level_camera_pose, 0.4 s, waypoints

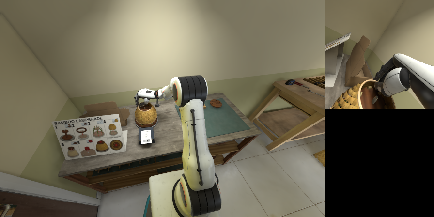R -203 627 674, -49 87 10, -82 -49 31, 0, tips 21 55 176, 33 72 178, 8 73 178, -15 61 79, -31 59 72. Base. Camera 822, 0 71 71, 100 0 0
R449657419451587510418451531000t500500500i500500500m500500500r500500500l500500500 B500500500

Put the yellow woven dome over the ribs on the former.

R450660418450586510419449530000t504525491i497488495m499491496l501500501
